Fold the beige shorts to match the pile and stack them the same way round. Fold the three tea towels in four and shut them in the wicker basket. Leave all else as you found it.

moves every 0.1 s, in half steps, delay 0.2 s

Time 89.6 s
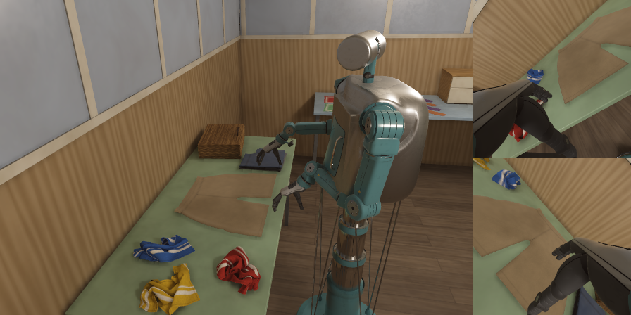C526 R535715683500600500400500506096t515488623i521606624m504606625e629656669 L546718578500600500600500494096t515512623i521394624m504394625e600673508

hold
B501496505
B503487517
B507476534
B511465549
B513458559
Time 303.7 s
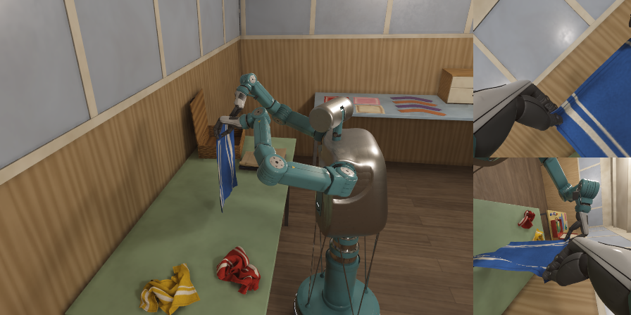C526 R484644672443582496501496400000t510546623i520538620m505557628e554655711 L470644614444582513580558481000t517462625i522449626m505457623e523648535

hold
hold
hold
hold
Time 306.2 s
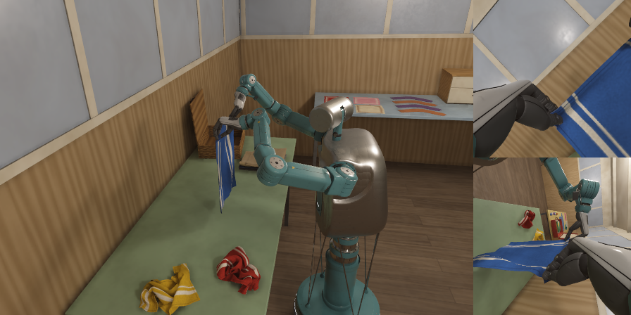C526 R483645672443582496501496400000t510546623i520538620m505557628e554655711 L469645614444582513580558481000t517462625i522449626m505457623e522649535

R487530504 L486532502
R496532502 L496534500
R506532499 L507534497e499512489
R514532498499500498500 L513532496e500510487
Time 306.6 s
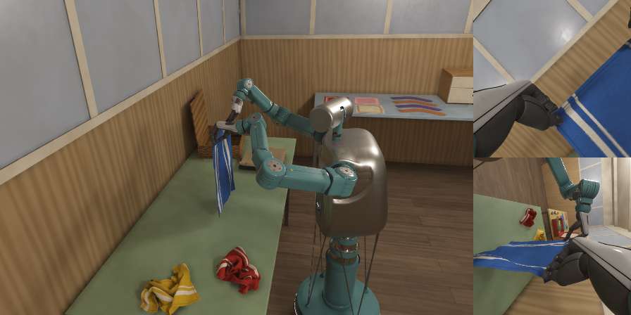C526 R479651673443582496501496400000t510546623i520538620m505557628e553659711 L466651615444582514579558481000t517462625i522449626m505457623e521653535

R518530496e516526524 L518530496499500498500e501510488
R522528494498500496500 L520528495498500496500
R524524495498500496500 L523524493499500494500
R526524494498500496500 L525524492498500492500
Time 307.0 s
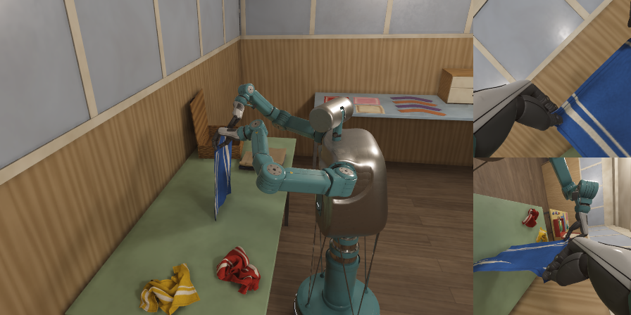C526 R482658672444583496501496400000t510546623i520538620m505557628e555665715 L468659614444582514580557480000t517462625i522449626m505457623e521656533

R524524495498500496500 L525524492497500493500
R524524495499500494500 L526524494497500495500
R526524494499500494500 L526524494499500494500
R526524494 L523522493499500494500
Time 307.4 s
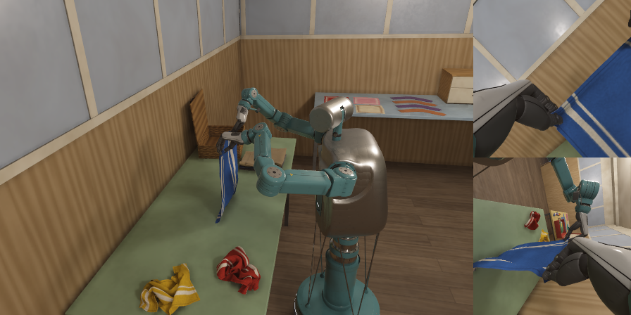C526 R487664671446584495501495400000t510546623i520538620m505557628e558669719 L473664613448585513582553480000t517462625i522449626m505457623e521658531

R526524494498500496500 L523522493499500494500
R526522494497500495500 L525524492497498495500
R524524495499500494500 L526524494497500495500
R524524495499500494500 L524524495498500492500
